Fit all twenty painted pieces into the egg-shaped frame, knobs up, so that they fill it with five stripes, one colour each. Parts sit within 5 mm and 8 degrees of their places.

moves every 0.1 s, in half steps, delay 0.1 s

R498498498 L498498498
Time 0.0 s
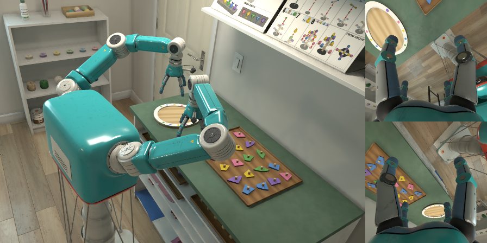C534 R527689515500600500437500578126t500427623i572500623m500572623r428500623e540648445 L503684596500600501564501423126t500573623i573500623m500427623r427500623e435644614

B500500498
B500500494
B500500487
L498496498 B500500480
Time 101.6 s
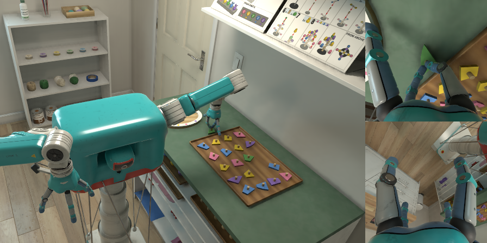C534 R429688411500600500587500549126t500427623i572500623m500572623r428500623e358648410 L564760625500600500591500541000t500506624i596500609m500492623r408500612e572658572

L461446519t500493497i495500504m500510496r503500502
L439448534t500492497i495500504m500511495r503500503
L417456546t500499501i505500496m500501501r494500495
L400474553500502500500t500496498i504500497m500505497r493500494
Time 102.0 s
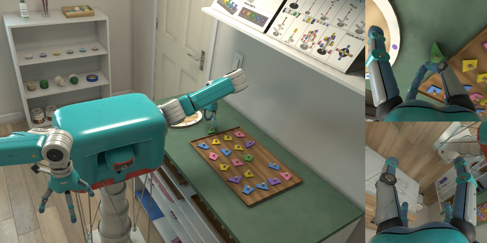C534 R429689411500600500587500549126t500427623i572500623m500572623r428500623e358648410 L558750629500600500591500541000t500505622i591500613m500496622r411500614e572657571

L393488558500504500500t500491494i499500500m500513492r497500498
L391496561t500496498i495500504m500506497r505500504
L389498561500502500500m500505498r505500504
L391498559500504500500t500498499i494500504m500504498
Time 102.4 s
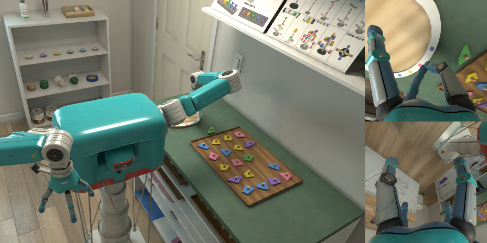C534 R429688411500600500587500549126t500427623i572500623m500572623r428500623e358648410 L533746642500600500592500539000t500504623i591500613m500496622r407500611e568665584

L391498559i497500502r501500501
L391502559500502502500t500497498i499500501r501500500
L392506556500502502500i499500500
L407516548500502500500t500497498i499500500r500500499
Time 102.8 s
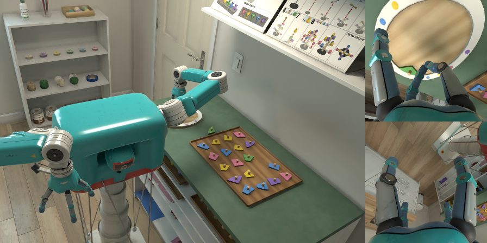C534 R429688411500600500587500549126t500427623i572500623m500572623r428500623e358648410 L510746654500600500593500537000t500505623i587500616m500495623r410500614e555676600

L426522540i501500499r502500501
L448526528i501500500m500504498
L467526518
L483522509
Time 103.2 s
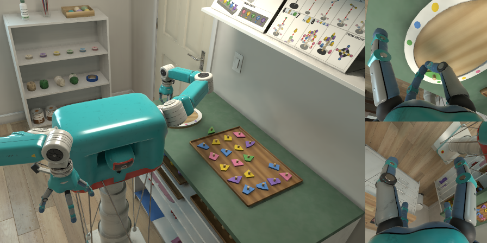C534 R429688411500600500587500549126t500427623i572500623m500572623r428500623e358648410 L493751663500600499593500536000t500506623i588500615m500495623r413500615e541683610

L494514503i502500499
L498506500i503500498m500503498
hold
Lt500498498
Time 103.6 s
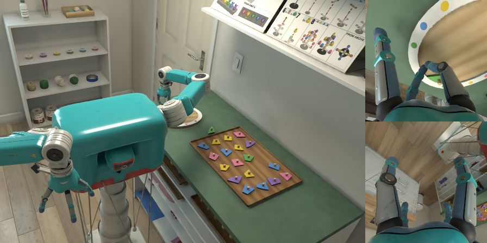C534 R429688411500600500587500549126t500427623i572500623m500572623r428500623e358648410 L491754664500600499593500536000t500506623i588500615m500495623r414500616e538685612

hold
hold
hold
L511488496
L524478487t500501499i502500498m500499499r497500499
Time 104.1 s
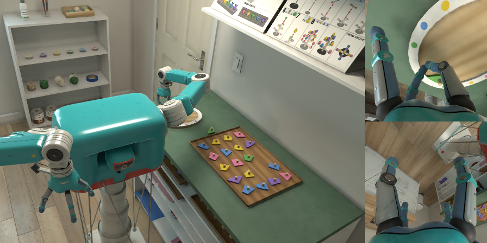C534 R429688411500600500587500549126t500427623i572500623m500572623r428500623e358648410 L491754664500600500593500536000t500506622i590500614m500495622r414500616e539685612

L544476476t500508501i504500497m500492501r494500496
L563480466t500512501i505500496m500487501r492500494
L583484456i505500496m500487501r493500494
L598490447m500492501
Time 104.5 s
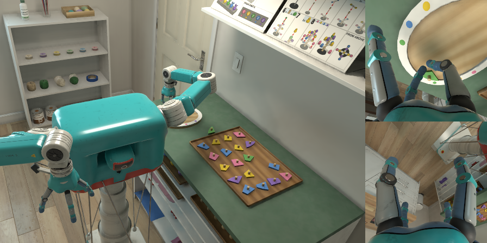C534 R429688411500600500587500549126t500427623i572500623m500572623r428500623e358648410 L500750659500600500593500536008t500512623i593500611m500490622r409500613e547681607

L607494442500500500500t500502500
L615498438
L615498438t500499500
L615498440
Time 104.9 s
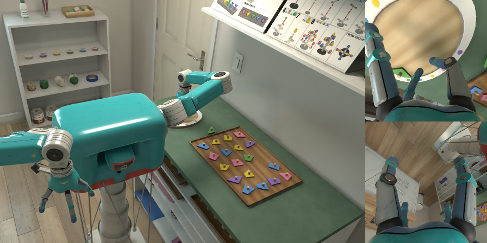C534 R429688411500600500587500549126t500427623i572500623m500572623r428500623e358648410 L523749647500600500593500536022t500518623i596500609m500483623r404500609e563671592

L617498438
L615498438
L600498447
L581500457
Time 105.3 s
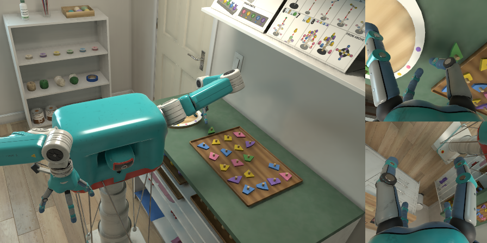C534 R429688411500600500587500549126t500427623i572500623m500572623r428500623e358648410 L548749634500600500593500536021t500517623i596500609m500483623r404500608e571659575

L561500468500498498500
L545498478
L530498484
L517498491
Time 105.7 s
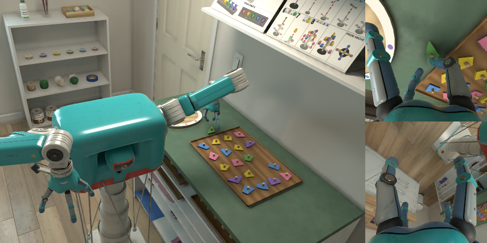C534 R429688411500600500587500549126t500427623i572500623m500572623r428500623e358648410 L562749627500600500593500537021t500517623i596500609m500483623r404500608e572654567

L508500497
hold
hold
hold
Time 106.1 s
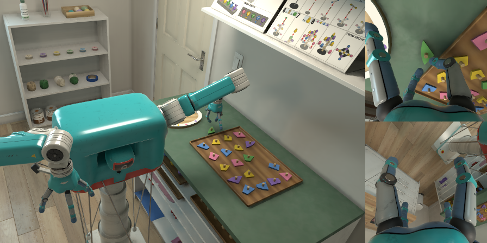C534 R429688411500600500587500549126t500427623i572500623m500572623r428500623e358648410 L564749625500600500593500537021t500517623i596500609m500483623r404500608e573653566

L502516502500486500500
L505536503500474500500
L503538504500480500500
L500528502500492500500
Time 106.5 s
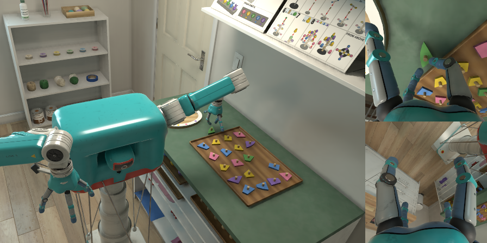C534 R429688411500600500587500549126t500427623i572500623m500572623r428500623e358648410 L565754625500600500588500547021t500517623i596500609m500483623r404500608e573655568

L500522500
L500520500t500496500m500505500
L500516502t500495500
L498508502t500495500m500506500
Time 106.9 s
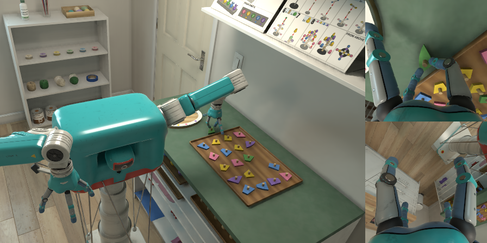C534 R429688411500600500587500549126t500427623i572500623m500572623r428500623e358648410 L565760625500600500587500549018t500515623i596500609m500484624r404500608e572657571

Lt500495500m500506500
Lt500495500m500506500
Lt500495500m500506500
Lt500495500m500506499
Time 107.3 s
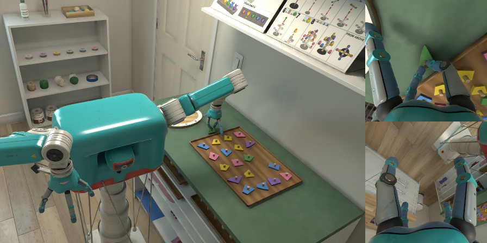C534 R429688411500600500587500549126t500427623i572500623m500572623r428500623e358648410 L565760626500600500587500549006t500509623i596500609m500490624r404500608e572658572

Lt500495500m500506499
L500496500t500498499m500504498
L498482502t500494497i499500501m500510495r503500503
L491468506t500494496i496500504m500511494r505500504
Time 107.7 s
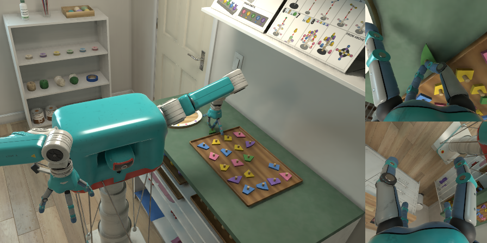C534 R429688411500600500587500549126t500427623i572500623m500572623r428500623e358648410 L565760625500600500587500549000t500505623i596500609m500494624r404500608e572658572

L476454513t500493496i494500505m500511494r505500504
L459448520t500492496i494500505m500512494r505500504
L435450534498502500500t500491495i495500504m500513492r505500504
L415458546498504500500t500490494i495500504m500515490r505500504
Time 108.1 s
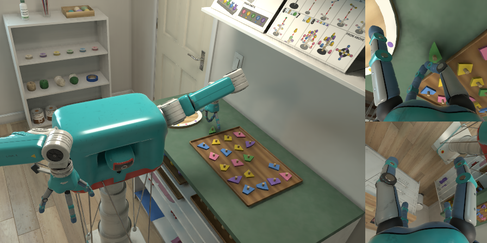C534 R429688411500600500587500549126t500427623i572500623m500572623r428500623e358648410 L559750629500600500587500548000t500505623i591500613m500496623r409500613e572656570

L400474553500504500500t500489493i495500503m500517489r506500504
L392490556500504500500t500488492i496500503m500518488r506500504
L389496559500504500500t500494497i495500503m500509495r506500504
L389498559500504500500t500498498m500504497r505500503
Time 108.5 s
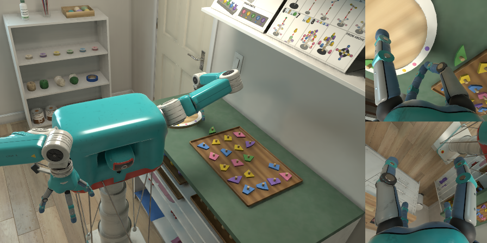C534 R429688411500600500587500549126t500427623i572500623m500572623r428500623e358648410 L537746640500600500589500546000t500504623i585500617m500496623r415500617e570662580

L387498559500504500500i501500499r501500500
L387498558500506502500t500498498m500504497r498500498
L389502557i503500498r497500498
L394508556502504500500m500504498r497500498
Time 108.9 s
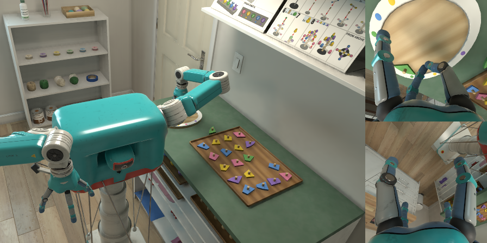C534 R429688411500600500587500549126t500427623i572500623m500572623r428500623e358648410 L512746652500600499590501543000t500506623i585500617m500496623r418500618e559673596

L407514550r498500499
L424522538500502500500r498500499
L448526526i501500499
L467526518r499500499
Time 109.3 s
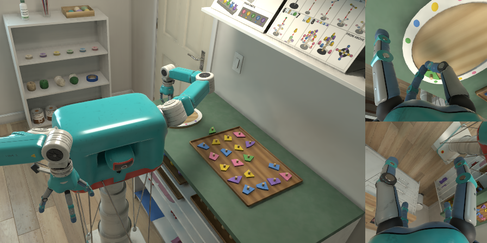C534 R429688411500600500587500549126t500427623i572500623m500572623r428500623e358648410 L495749661500600499591500541000t500506623i586500617m500495623r415500617e544682609

L483520509t500498499
L492514503
Lm500504498
L500502500
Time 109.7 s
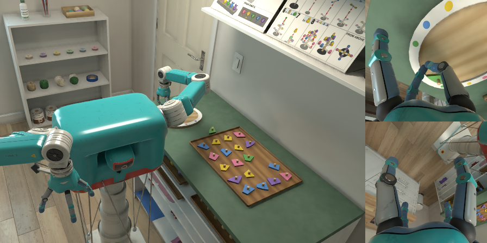C534 R429688411500600500587500549126t500427623i572500623m500572623r428500623e358648410 L490754664500600499591500541000t500506623i586500616m500495623r414500616e539685612

hold
hold
hold
L511488496t500499499i501500499m500502498r499500499
L526476487t500505500i505500497m500495500r495500497
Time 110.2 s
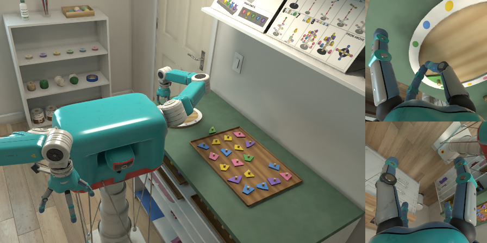C534 R429688411500600500587500549126t500427623i572500623m500572623r428500623e358648410 L490754664500600500591500541000t500506623i586500616m500495623r414500616e539686612

L544474476t500511500i508500494m500488500r493500495
L563480466t500513500i508500493m500486501r493500495
L583486456t500509500m500489501r494500495
L600490449r495500496
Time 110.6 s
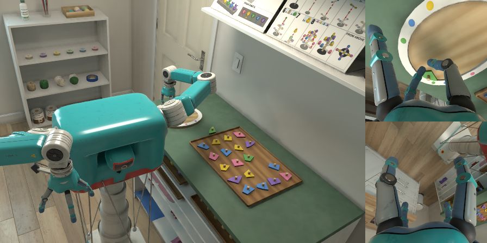C534 R429688411500600500587500549126t500427623i572500623m500572623r428500623e358648410 L497750660500600500591500541009t500512623i593500612m500490622r409500613e547681607

L611494443500500500500
L617496440t500500501
L619498437t500499501i505500495m500501500
L617500440m500501500
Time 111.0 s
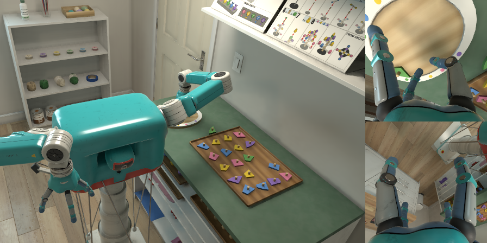C534 R429688411500600500587500549126t500427623i572500623m500572623r428500623e358648410 L523749647500600500591500541024t500519623i592500612m500482623r403500608e563671592

L617498440i503500497
L615498440i503500497
L602498449i503500497
L585498456
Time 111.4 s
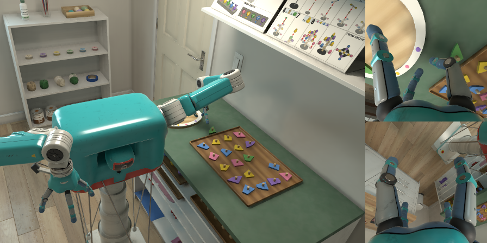C534 R429688411500600500587500549126t500427623i572500623m500572623r428500623e358648410 L548749634499600500591500541022t500518623i593500612m500482623r403500608e571659575

L565500468i503500497
L547500477
L530498486500500498500
L517498493
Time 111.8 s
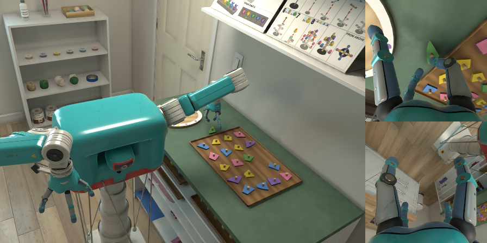C534 R429688411500600500587500549126t500427623i572500623m500572623r428500623e358648410 L563749627499600500591500541022t500518624i592500612m500482623r403500608e572654568

L508498497
hold
L500498500
hold
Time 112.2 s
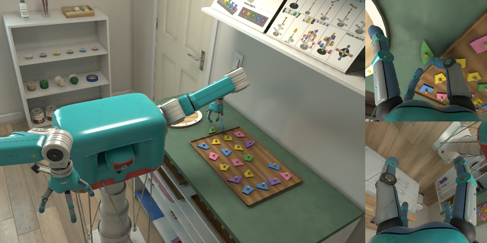C534 R429688411500600500587500549126t500427623i572500623m500572623r428500623e358648410 L566749625500600500591500541022t500518624i592500612m500482623r403500608e572653567

hold
L501518504500486500500
L501536506500472500500
L501536506500478500500
L500528502
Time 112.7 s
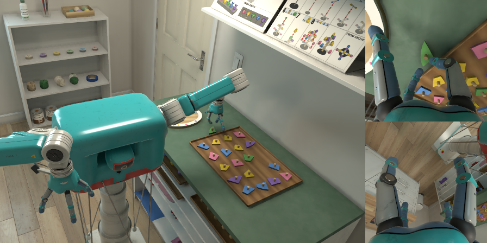C534 R429689411500600500587500549126t500427623i572500623m500572623r428500623e358648410 L566753626500600500587500550022t500518624i592500612m500482623r403500608e572655569

L500524500
L500522500t500495500i505500496m500504500
L500516500t500494500m500505500
Lt500494500m500505500
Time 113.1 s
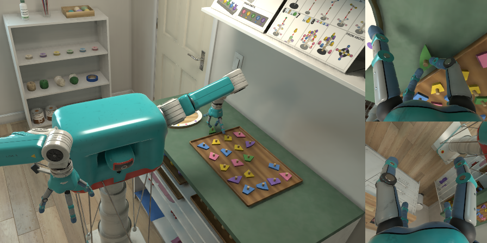C534 R429688411500600500587500549126t500427623i572500623m500572623r428500623e358648410 L566759626500600500585500553021t500517624i592500612m500483623r403500608e572657572

L498500500t500494500m500505500
Lt500494500m500505500
Lt500494500m500505500
Lt500494500m500506500
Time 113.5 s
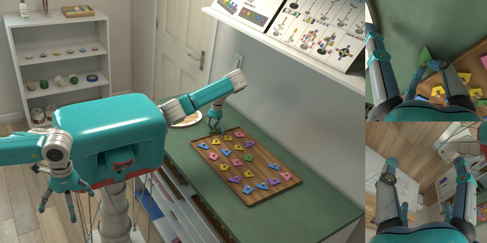C534 R429688411500600500587500549126t500427623i572500623m500572623r428500623e358648410 L566760626500600500585500553008t500509624i596500609m500488623r403500608e572658572

Lm500506500
L500494500t500498499
L498482502t500495497m500506496r501500501
L493468505t500491495i498500502m500512493r504500503
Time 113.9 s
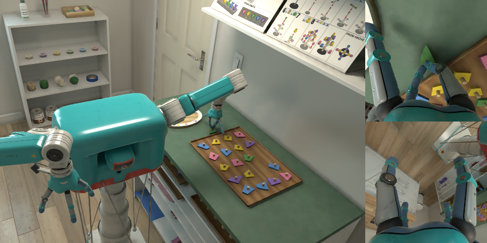C534 R429688411500600500587500549126t500427623i572500623m500572623r428500623e358648410 L566760626500600500585500553000t500505624i596500609m500493624r403500608e572658572

L476454513t500490495i496500504m500513492r505500504
L457446522t500490495i494500505m500514492r505500504
L435450534500502500500t500490494i494500504m500515491r505500504
L413460545498504500500t500490493i495500504m500516490r505500504
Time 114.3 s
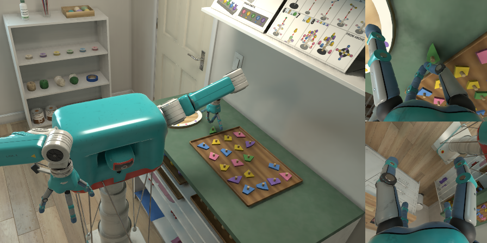C534 R429689411500600500587500549126t500427623i572500623m500572623r428500623e358648410 L561751629500600500585500553000t500503623i593500612m500494623r408500612e572656570

L398476553498504500500t500489493i495500504m500517489r505500504
L390490557500504500500t500491495i494500504m500514492r506500504
L389496557500504500500t500498498i495500503m500505497r506500504
L387496558500506500500t500498498i500500499r504500502
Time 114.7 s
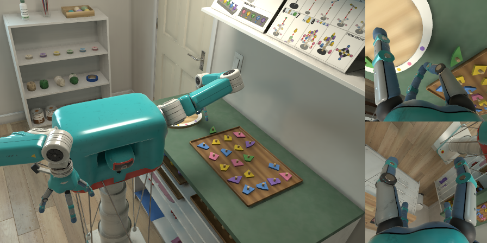C534 R429688411500600500587500549126t500427623i572500623m500572623r428500623e358648410 L540746639500600500586500550000t500502623i587500616m500494623r413500616e569662580

L387498558t500498498i501500499
L389500557500504500500i500500499m500505497r500500499
L389502557500504502500i500500501r498500499
L390506557502504502500t500497498i501500500m500504497r497500499
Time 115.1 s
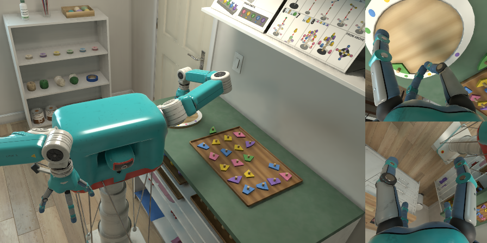C534 R429688411500600500587500549126t500427623i572500623m500572623r428500623e358648410 L516746651500600499588500547000t500504623i585500617m500494623r417500618e559673596

L405514548502504500500r497500499
L424522538i503500498
L448526528t500498498i504500497m500504498r498500498
L466528516i505500496r497500498
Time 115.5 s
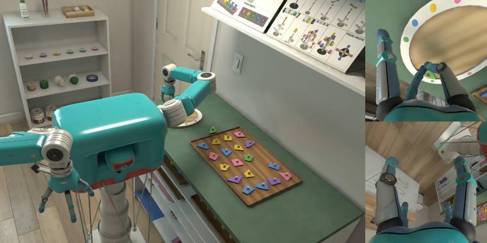C534 R429688411500600500587500549126t500427623i572500623m500572623r428500623e358648410 L495749662500600500589500545000t500504622i585500617m500493623r414500617e544682609

L483520509r498500498
L492514503r501500500
Lr500500499
L500502500r501500501
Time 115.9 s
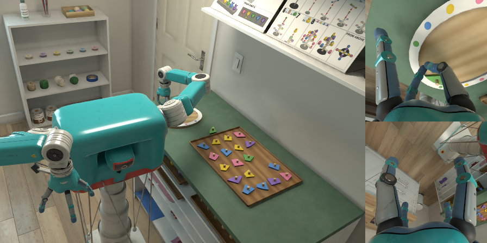C534 R429688411500600500587500549126t500427623i572500623m500572623r428500623e358648410 L490754664500600500589500545000t500504622i587500616m500494623r412500615e539686612

hold
hold
hold
L509488494t500499499i504500497m500502498r500500499
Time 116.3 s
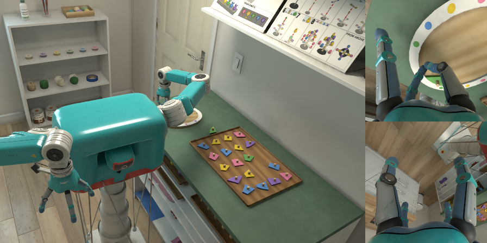C534 R429688411500600500587500549126t500427623i572500623m500572623r428500623e358648410 L490754664500600500589500545000t500504622i587500616m500494623r413500616e539686612

L520478488t500506501i506500496m500496500r496500497
L539476481t500513501m500489501r492500494
L556480471t500514501i508500493m500487501r491500493
L572484462i505500496m500490501
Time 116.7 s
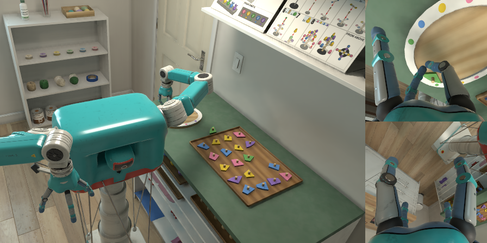C534 R429688411500600500587500549126t500427623i572500623m500572623r428500623e358648410 L495751662500600500589500545005t500509623i590500614m500491622r410500614e543683609

L585488454i504500496
L596494448t500501500m500498500r497500498
L602496447
L604498446t500499500i503500497m500501500
